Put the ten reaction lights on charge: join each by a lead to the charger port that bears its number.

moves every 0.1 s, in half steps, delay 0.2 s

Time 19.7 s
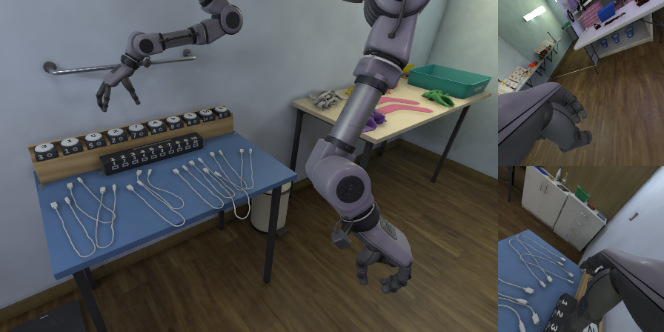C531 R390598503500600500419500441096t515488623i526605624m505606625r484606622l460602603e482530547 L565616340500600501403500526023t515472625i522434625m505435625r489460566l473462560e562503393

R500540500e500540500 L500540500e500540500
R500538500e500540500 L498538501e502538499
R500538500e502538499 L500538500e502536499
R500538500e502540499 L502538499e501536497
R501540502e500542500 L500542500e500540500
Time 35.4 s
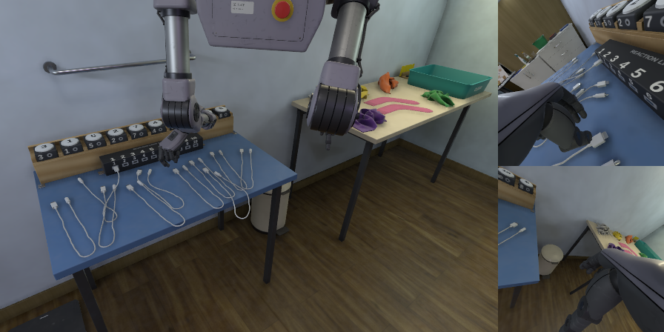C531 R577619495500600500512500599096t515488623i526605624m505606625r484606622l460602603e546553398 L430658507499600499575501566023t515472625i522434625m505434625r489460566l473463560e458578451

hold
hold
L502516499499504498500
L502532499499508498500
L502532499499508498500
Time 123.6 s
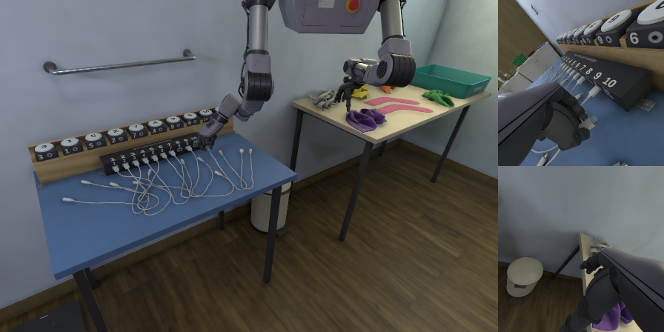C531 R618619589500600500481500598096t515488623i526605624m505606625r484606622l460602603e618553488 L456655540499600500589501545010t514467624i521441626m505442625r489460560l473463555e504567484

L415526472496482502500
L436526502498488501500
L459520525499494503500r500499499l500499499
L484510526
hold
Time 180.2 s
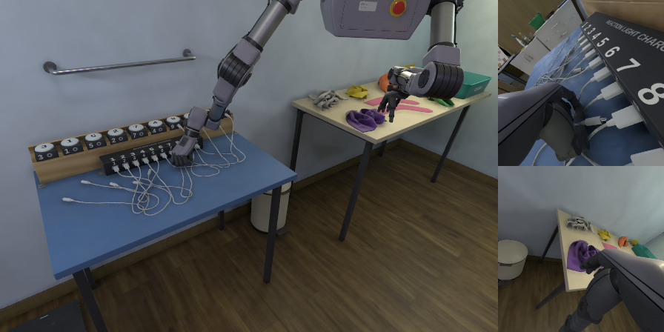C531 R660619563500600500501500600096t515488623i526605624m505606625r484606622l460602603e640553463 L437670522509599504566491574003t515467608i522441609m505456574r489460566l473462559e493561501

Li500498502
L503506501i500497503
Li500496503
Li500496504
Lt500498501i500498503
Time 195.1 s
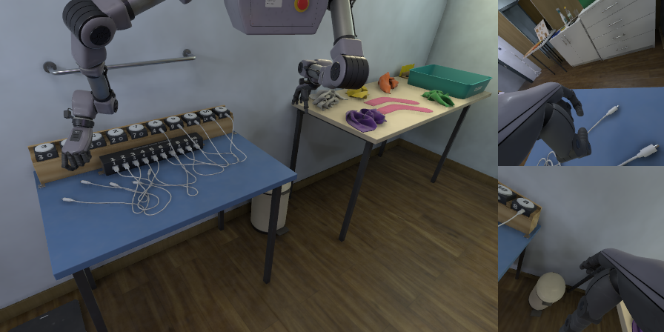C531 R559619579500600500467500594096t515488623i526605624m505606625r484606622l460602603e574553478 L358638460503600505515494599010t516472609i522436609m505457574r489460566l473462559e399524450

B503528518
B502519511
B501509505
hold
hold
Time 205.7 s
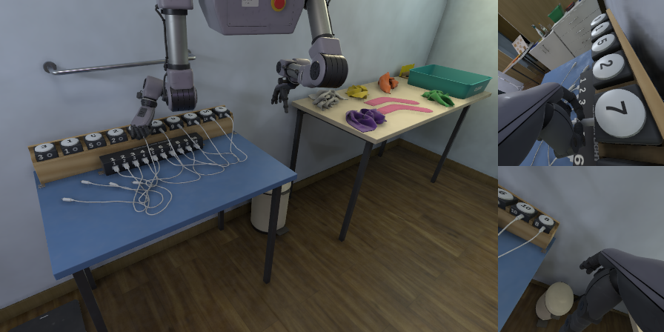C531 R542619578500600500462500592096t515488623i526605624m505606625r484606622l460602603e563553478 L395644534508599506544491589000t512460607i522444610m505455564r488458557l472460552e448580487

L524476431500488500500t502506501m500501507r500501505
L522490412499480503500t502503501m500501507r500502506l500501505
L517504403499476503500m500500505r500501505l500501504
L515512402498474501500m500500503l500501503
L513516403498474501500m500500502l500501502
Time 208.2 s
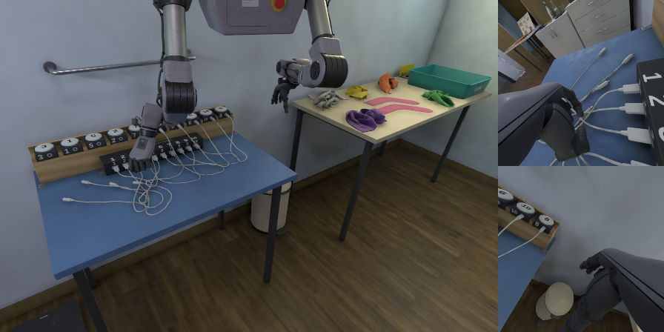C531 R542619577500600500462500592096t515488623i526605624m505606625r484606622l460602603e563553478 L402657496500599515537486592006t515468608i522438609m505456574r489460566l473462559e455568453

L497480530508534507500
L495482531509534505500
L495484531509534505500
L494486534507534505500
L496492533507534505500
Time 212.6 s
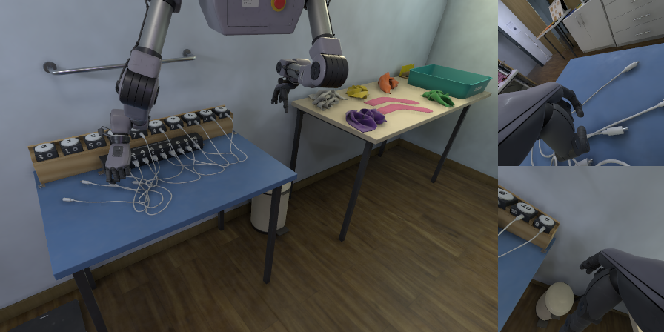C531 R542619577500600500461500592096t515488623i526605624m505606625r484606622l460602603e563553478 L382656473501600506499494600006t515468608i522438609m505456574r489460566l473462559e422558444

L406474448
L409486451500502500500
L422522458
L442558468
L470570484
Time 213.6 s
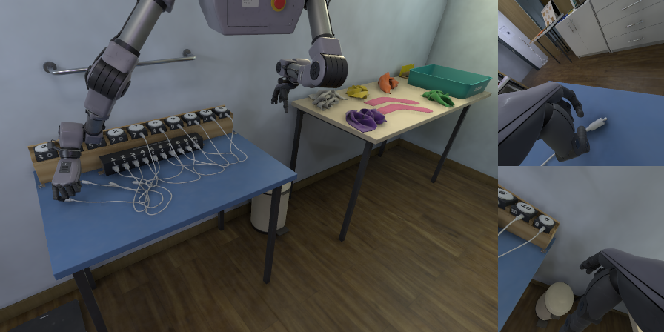C531 R542619578500600500462500592096t515488623i526605624m505606625r484606622l460602603e563553478 L351664456502600506502494600006t515468608i522438609m505456574r489460566l473462559e408559456

hold
hold
hold
L503500501
hold
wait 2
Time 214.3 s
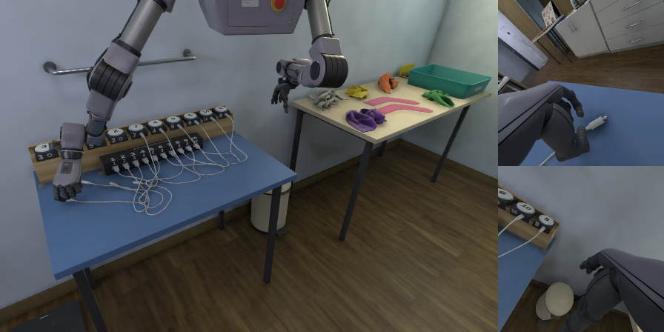C531 R542619577500600500462500592096t515488623i526605624m505606625r484606622l460602603e563553478 L351664456501600506502494600006t515468608i522438609m505456574r489460566l473462559e408559455

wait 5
L489518501501498502500
L479532503501496502500
L486534507
L495526504t501499500i500501500
L502516499t501495500i500505500
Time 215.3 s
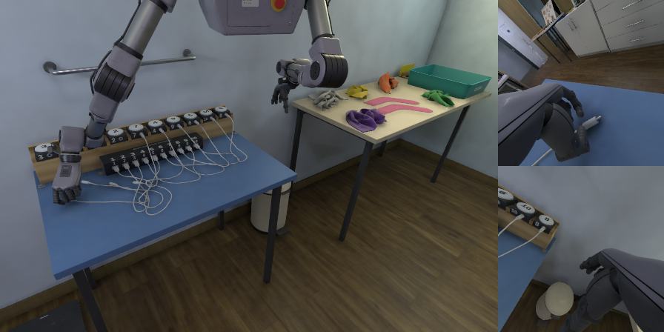C531 R542619578500600500462500592096t515488623i526605624m505606625r484606622l460602603e563553478 L349669457501600507500493600006t515468608i522438609m505456574r489460566l473462559e408564464

L502508499
Lt500496500
Lt500499498i500501499
Lt501491495i499508496m500500498r500500498l500500498
Lt503484491i499515491m500500497r500500497
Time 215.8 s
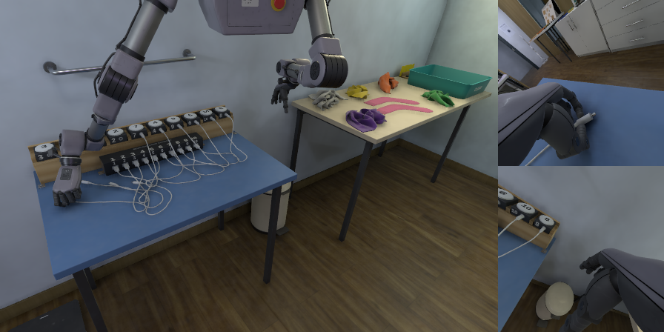C531 R542619577500600500462500592096t515488623i526605624m505606625r484606622l460602603e563553478 L349671456500600506500494600001t515465608i522442609m505456574r489460566l473462559e408565466

Lt503482490i499516490m500500497l500500497
L501498502t504482491i499516491m500500497r500500497
L501478502m500500497r500500497l500500498
L498454501500502500500i499516490m500500497l500500498
L496426500499510498500m500500497r500500497l500500498
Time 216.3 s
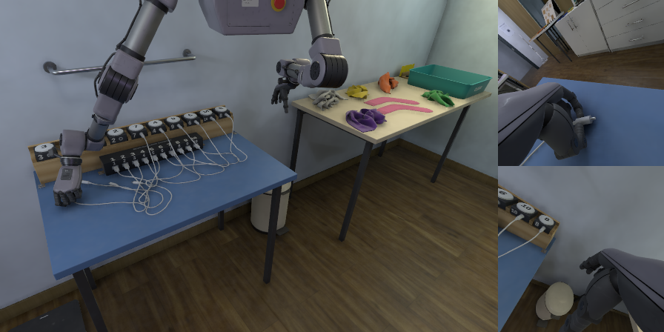C531 R542619578500600500462500592096t515488623i526605624m505606625r484606622l460602603e563553478 L349669457500600506500494600000t513462607i522444608m505456570r489460562l473462556e408564464

L491412509501520497500
L479414526501526497500m500500497r500499497l500499498
L461424543500528496500
L445442560500530496500m500500497r500499498l500499498
L434464570501530497500
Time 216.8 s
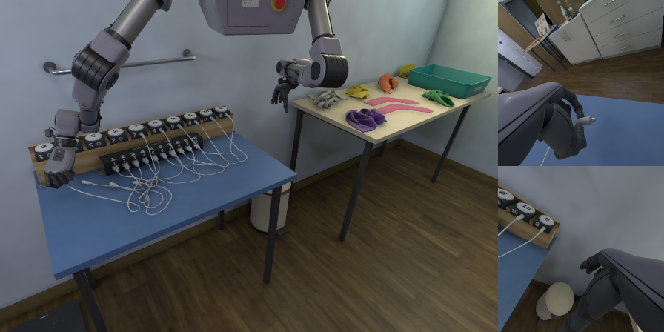C531 R542619577500600500461500592096t515488623i526605624m505606625r484606622l460602603e563553478 L344649461502600505517494598000t513462607i522444608m505456565r488459558l473462553e401548448

L435486572499530498500
L436498571499528498500t507484491i499517489m500499499r500499499l500499499
L451504559500518500500
L464504544500508500500
L483502524
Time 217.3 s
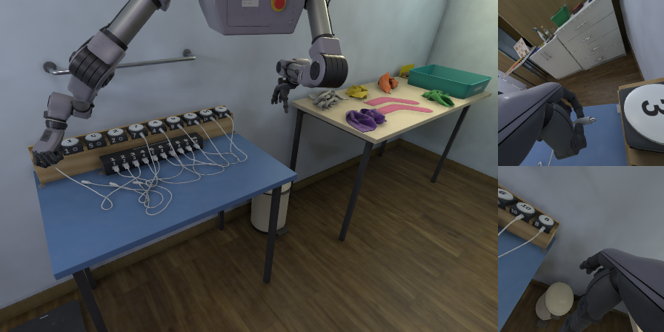C531 R542619578500600500462500592096t515488623i526605624m505606625r484606622l460602603e563553478 L328645479506600504539494592000t513462607i522444609m505455563r488458556l472460551e396554460

hold
hold
L502500499501500502500
hold
hold
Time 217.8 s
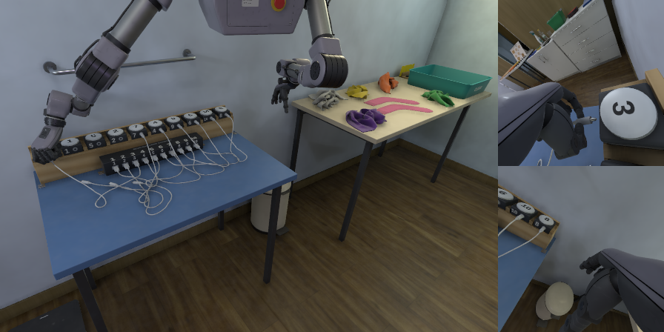C531 R542619577500600500462500592096t515488623i526605624m505606625r484606622l460602603e563553478 L326645482506600504540494591000t513462607i522444609m505455563r488458556l472460551e396556464

hold
hold
L499500498
hold
L497500499i499517487r500499500l500499500
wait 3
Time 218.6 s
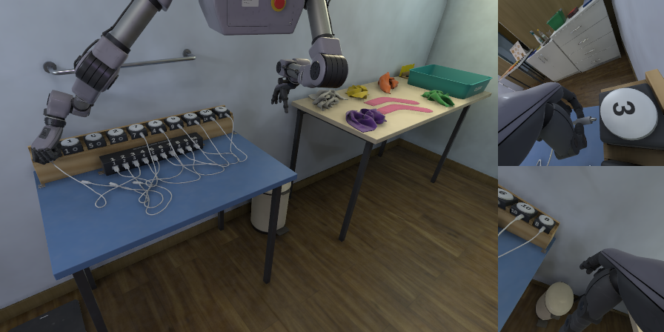C531 R542619577500600500462500592096t515488623i526605624m505606625r484606622l460602603e563553478 L326645481505600504540494591000t513462607i522444608m505455563r488457556l472460551e396556464

L500500504503516501500
L497500508504528503500
L493500508502522504500
L490500511
L491500513
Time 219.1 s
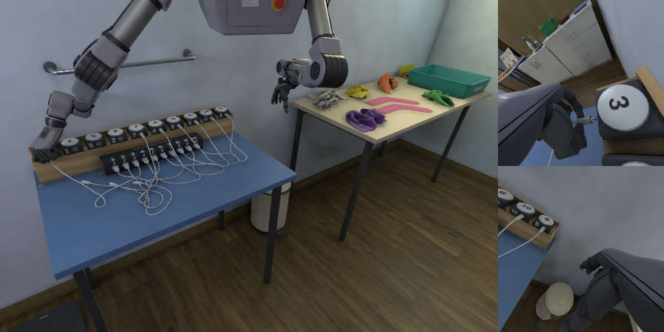C531 R542619577500600500462500592096t515488623i526605624m505606625r484606622l460602603e563553478 L325645483505600505552493585000t513462607i522444608m505455563r488457556l472459551e397555461

L494500512
L494500512t508484491
L493500512
L492498515
L491496518
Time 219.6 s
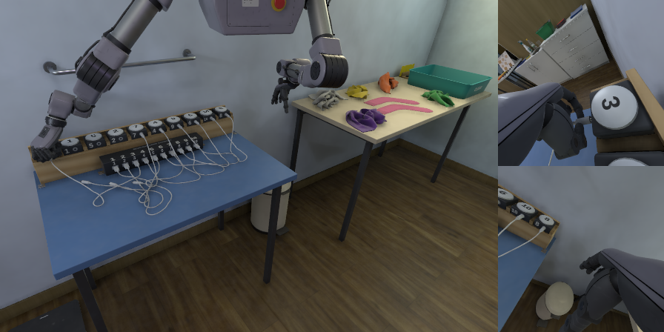C531 R542619577500600500461500592096t515488623i526605624m505606625r484606622l460602603e563553478 L324645484505600505553494585000t514462607i522444608m505455563r488457556l472459551e397556464

L489496519
L488494521
L485494525
L484494526
L488496521
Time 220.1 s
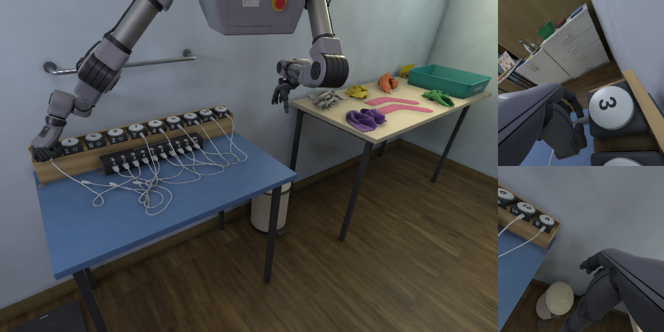C531 R542619577500600500461500592096t515488623i526605624m505606625r484606622l460602603e563553478 L323645486505600505552494585000t513462607i522444608m505455563r488457556l472459551e396557466

hold
hold
L494496514t507488494i499514490
L495498509t502496498i499505497
L499500503t500501500i500501500
L501500497i500499500
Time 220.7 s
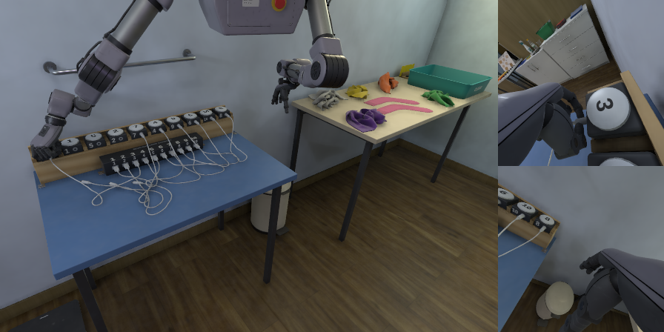C531 R542619577500600500462500592096t515488623i526605624m505606625r484606622l460602603e563553478 L323645486505600505552494585000t513462607i522444608m505455563r488457556l472459551e396557466

L503500496t501501500
L506496495t501499500i500501500
L521484483500498500500t501501500i500499500
L542472473500494500500t500502500i500498500
L573482476500482500500i500497499
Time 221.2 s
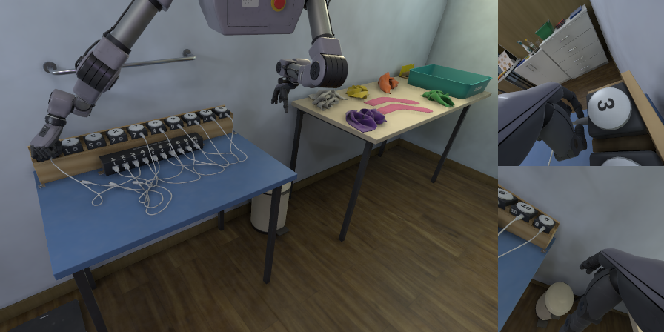C531 R542619578500600500462500592096t515488623i526605624m505606625r484606622l460602603e563553478 L324644485504600505553493585000t513464607i522442609m505455563r488457556l472459551e396554461

L595504490501470502500t501503500i500498500m500501504r500502504l500502503
L603530501501464502500m500502507r500501505l501502505
L594550506501464502500t502502501i500499501m500502508r500501505l501502506
L571574505502464504500m500500506r500501505l500501505
L547586506502466504500t501501501m500499504r500501505
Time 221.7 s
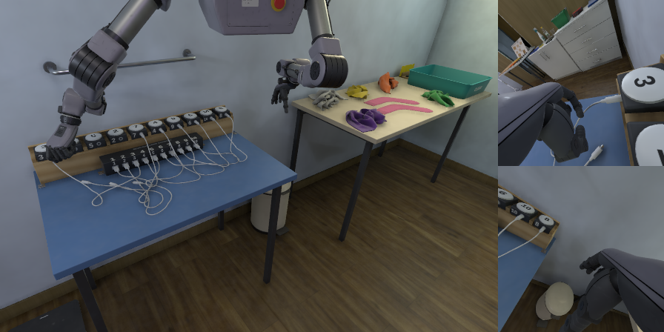C531 R542619577500600500462500592096t515488623i526605624m505606625r484606622l460602603e563553478 L344645481500600506533494594004t514467607i522439609m505457568r488458560l473461555e405555453

L529580504501474502500m500499503r500501504
L514560502501482502500l500500501
L506532499
L502510499498496501500
hold
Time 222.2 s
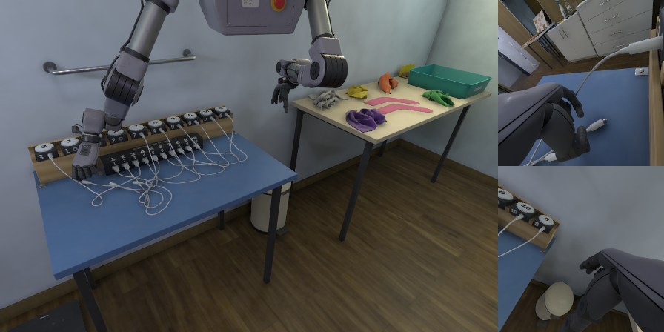C531 R542619578500600500462500592096t515488623i526605624m505606625r484606622l460602603e563553478 L354663483497600507510493599006t515468608i522438609m505456574r489460566l473462559e414567465

L498500501500500500500
hold
hold
L493516503
L487532504
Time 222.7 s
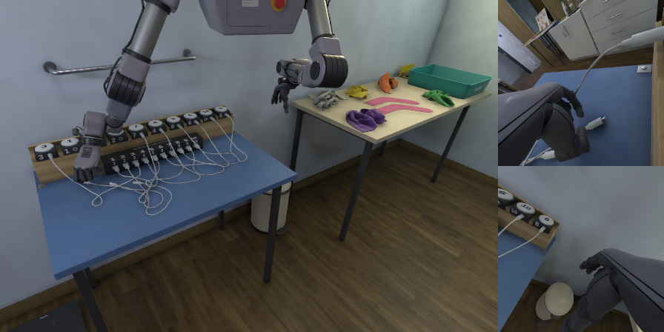C531 R542619577500600500462500592096t515488623i526605624m505606625r484606622l460602603e563553478 L354664482497600507510494599006t515468608i522438609m505456574r489460566l473462559e414567466

L492534506500498500500
L499524503t500498500i500502500
L500514500t500495500i499505500
L499508498
L500504500t500496500i499505500
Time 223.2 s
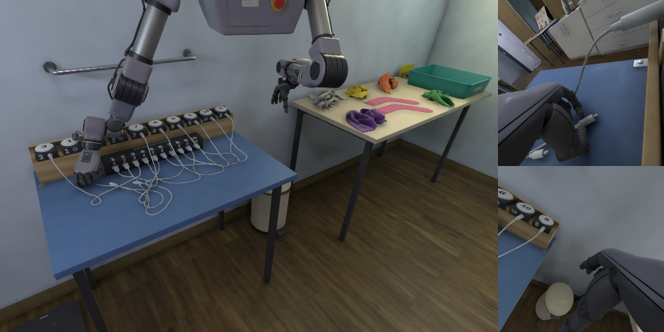C531 R542619577500600500462500592096t515488623i526605624m505606625r484606622l460602603e563553478 L352670483497600507509494599005t515468608i522439610m505456574r489460566l473462559e413570474

Lt501497498i500503499
Lt502489494i499510494m500500497r500500498l500500498
Lt503482489i499516489r500500497
Lt504480489i499517488m500500497l500500497
L500498500t504481490m500500497r500500497
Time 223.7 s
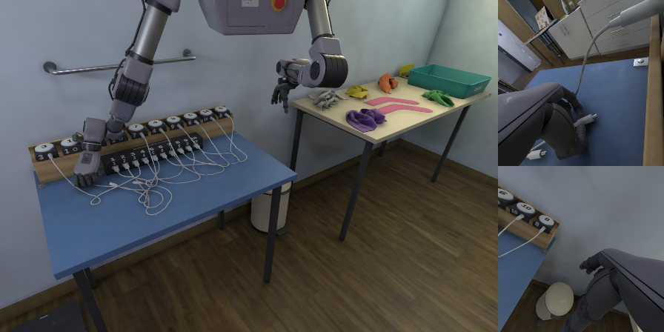C531 R542619577500600500462500592096t515488623i526605624m505606625r484606622l460602603e563553478 L352671483496600507509494599000t515464608i522444608m505456573r489460565l473462558e413571475

L500480500m500500497r500500497l500500498
L499456498500502500500m500500497l500500498
L498432496500510500500i499517489m500500497r500500497l500500498
L497416499501520497500
L496408502502528495500m500500497r500499497l500499498
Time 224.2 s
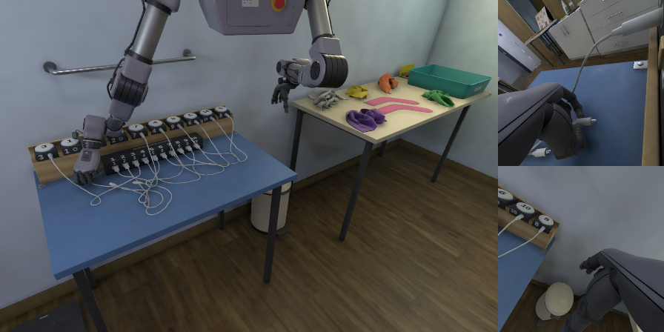C531 R542619578500600500462500592096t515488623i526605624m505606625r484606622l460602603e563553478 L352665483496600507510494599000t512462606i522444608m505456568r489460560l473462555e413567466

L491410509502532495500
L476440529502532495500m500500497r500499498l500499498
L462474550502528495500
L461494552501518497500
L469500542500510500500i499517488m500499499r500499499l500499499
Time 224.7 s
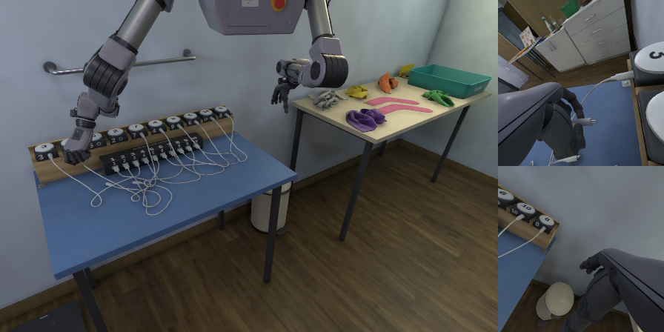C531 R542619577500600500461500592096t515488623i526605624m505606625r484606622l460602603e563553478 L349645487501600508535492593000t512462607i522445609m505456564r488458557l473461552e405556454

L485500520
L495500507
hold
hold
L496502506503500501500
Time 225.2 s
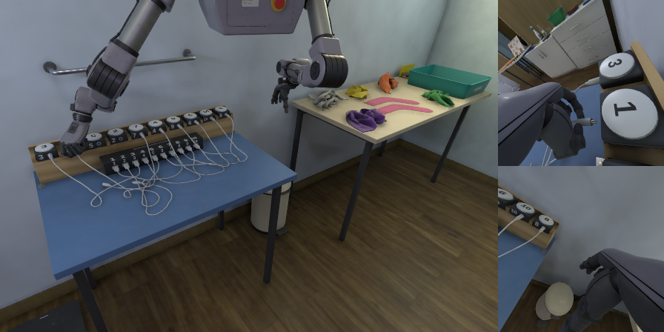C531 R542619577500600500462500592096t515488623i526605624m505606625r484606622l460602603e563553478 L344645494503600508541492591000t512462607i522445609m505455562r488457556l472460551e405559459

L492502511
L491500513503500501500
L491500513
L494500510
L494500510
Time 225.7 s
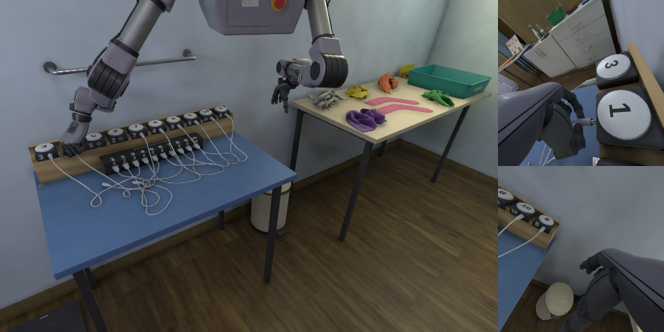C531 R542619577500600500462500592096t515488623i526605624m505606625r484606622l460602603e563553478 L342645496502599510541490591000t511462607i522445609m505455562r488457555l472460551e404560461

L493498512
L492498515
L493498517
L491496518501500502500
L490494520
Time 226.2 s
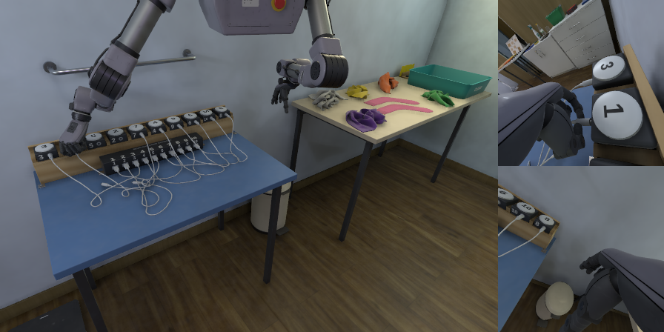C531 R542619577500600500461500592096t515488623i526605624m505606625r484606622l460602603e563553478 L341645498502600509541491591000t511461606i522444609m505455562r488457555l472460551e404561464

L487494524
L486496527
L484496528
hold
hold
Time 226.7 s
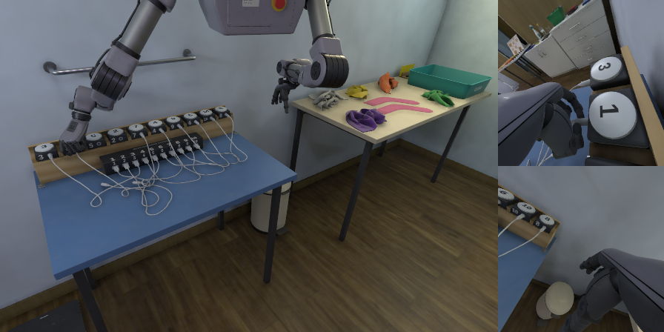C531 R542619577500600500461500592096t515488623i526605624m505606625r484606622l460602603e563553478 L340645499502600509540491591000t510460606i522444609m505455562r488457555l472460551e404562466

hold
L494496514t508489494i499514491
L495498507t503496498i500505497
L499500503t500501500i500501500
L501500497i500499500
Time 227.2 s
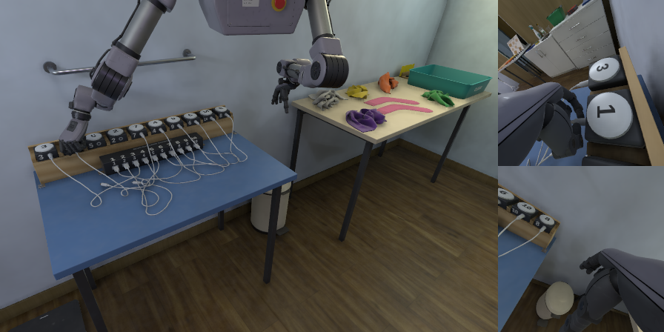C531 R542619577500600500462500592096t515488623i526605624m505606625r484606622l460602603e563553478 L340645499502600509540491591000t509460606i522444609m505455562r488457555l472460551e404562465

L501500497t500501500
L505496496t501499500i500501500
L520482481499498498500t501501500i500499500
L543470466499496498500t501502499i500497499
L572478461497490499500t500503500m500500501r500500501
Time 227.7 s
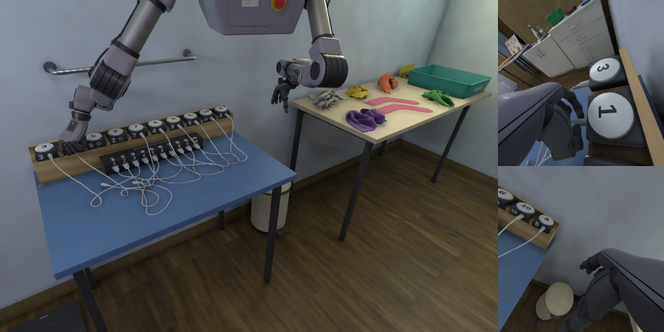C531 R542619578500600500462500592096t515488623i526605624m505606625r484606622l460602603e563553478 L341644499501599510541490591000t509462606i522442609m505455562r488457555l472460551e404560461

L595494463496482497500t503504501i500498500m500501505r500502505l500501504
L608510470496478497500t504503502m500502507r500501505
L609522472496476497500t505503502i500500501m500502508r500501505l500501504
L600540476496476497500m500500506r500501506l500501504
L583556482498478496500m500499504l500501504
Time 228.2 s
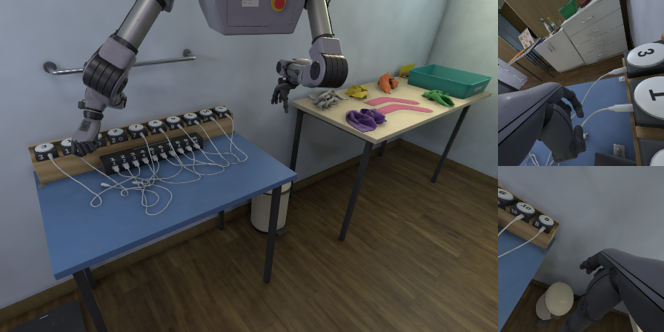C531 R542619577500600500462500592096t515488623i526605624m505606625r484606622l460602603e563553478 L362642489501600508528492596003t512466607i522440609m505457568r488459560l473461555e413557448

L551562491498484496500t501500500m500499503
L524558495499488498500t501500500l500501502
L506534499r500500501
hold
hold
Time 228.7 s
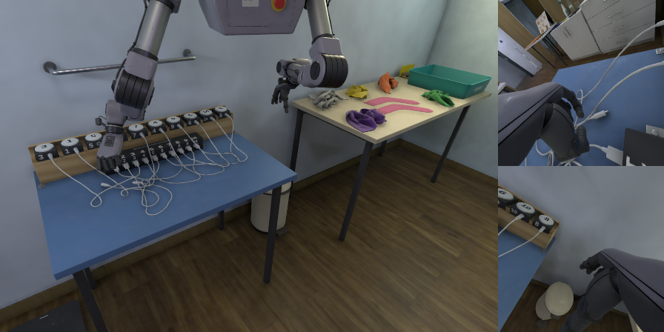C531 R542619578500600500462500592096t515488623i526605624m505606625r484606622l460602603e563553478 L377656486502600507513493599005t515468608i522440609m505456574r489460565l473463559e425565453

L500500500
L500502500
L502512504497506499500
L502524508497510499500
L502528508500508500500
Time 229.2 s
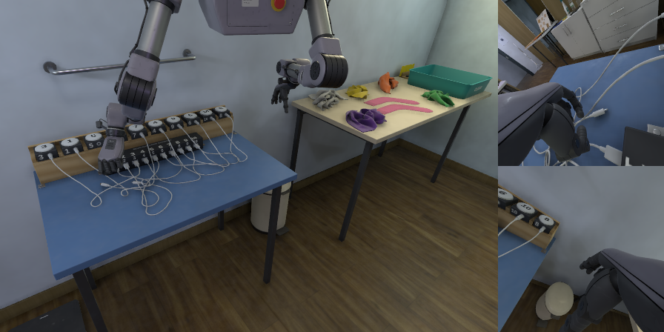C531 R542619577500600500462500592096t515488623i526605624m505606625r484606622l460602603e563553478 L377657486502600506514494599005t515468608i522440609m505456574r489460566l473463559e426566454

L499524503
L493520490
L488520479i500499500
L484518472
L484516472t500501500
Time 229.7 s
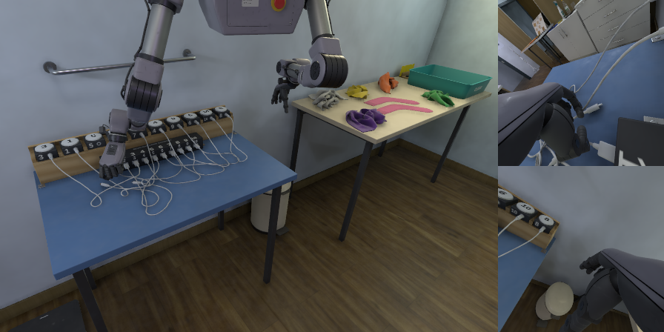C531 R542619578500600500462500592096t515488623i526605624m505606625r484606622l460602603e563553478 L376664485503600506518494598005t515468608i522440609m505456574r489460566l473463560e428569458

L484514477
L486514480
L489516487
L494518496
L498518501i500499501
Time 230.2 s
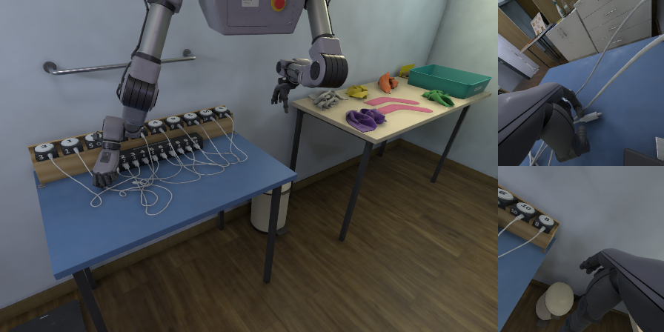C531 R542619577500600500462500592096t515488623i526605624m505606625r484606622l460602603e563553478 L372668479502600505518494598005t515469608i522440608m505456574r489460566l473463560e425568458

L500520504500500500500
Li500496504
Li500494506
Li500493508
Li500492509
